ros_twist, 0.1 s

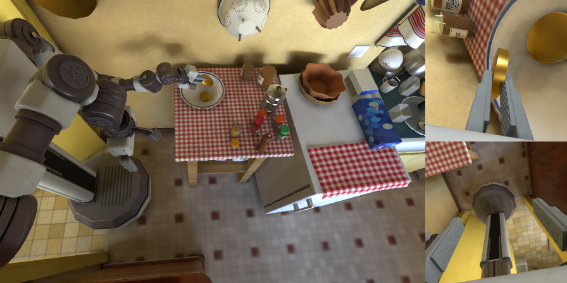R 424 -138 1239, 0 0 -100, 0 -100 0, 104. L 665 345 913, 77 28 -57, -54 -20 -82, 13. Camera 583 -387 1856, 9 39 -92, 99 -7 7

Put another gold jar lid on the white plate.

right_twist: {linear: {x: 0.000, y: 0.000, z: 0.000}, angular: {x: 0.00, y: 0.00, z: 0.00}}
right_gripper: {position: 0.104}
left_twist: {linear: {x: 0.001, y: 0.001, z: -0.041}, angular: {x: 0.00, y: 0.00, z: 0.00}}
left_gripper: {position: 0.009}
